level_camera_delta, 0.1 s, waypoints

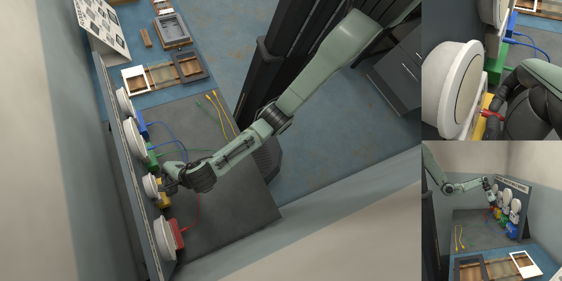R -115 799 129, -32 84 -43, -31 34 89, 0, tips 20 43 128, 24 67 132, 8 55 76, -13 52 67. Base. Camera 946, 6 92 38, 100 -7 0

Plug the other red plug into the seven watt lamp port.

R491498496500500500500t505517491i504481487m500500500r500499500 B500500500
